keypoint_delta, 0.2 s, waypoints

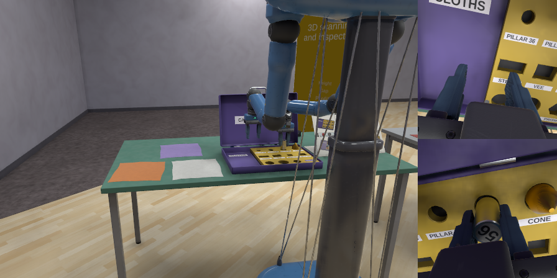R 435 526 1656, 0 100 0, 99 0 14, 32. L 238 452 1559, 0 100 0, 99 0 13, 50. Base. Camera 594, 0 29 96, 100 1 0

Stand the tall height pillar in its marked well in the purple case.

R500503499531501505468501497 L500500500 B500500500
